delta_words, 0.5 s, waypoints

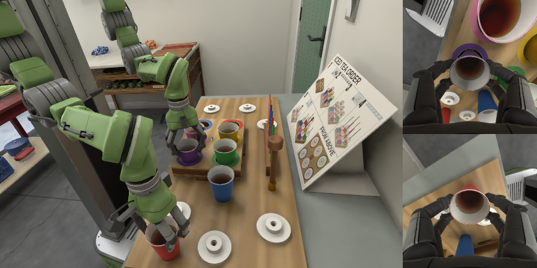R -138 435 284, 0 100 0, -81 0 59, 54, tips 18 -35 146, 18 35 146, -18 32 146, -18 -33 146. L -96 425 566, 0 100 0, 97 0 24, 53, tips 19 34 146, 18 -35 146, -18 -32 146, -18 33 146. Base. Camera 524, -7 55 83, 99 12 0

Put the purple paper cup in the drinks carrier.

R right 4 up 63 away 9 tipaway 0 close 14t500510498i501485497m501486497r501515497 L down 2 near 1 tipaway 0 open 6t500504500i500497500m500497500r500504500 B500500500
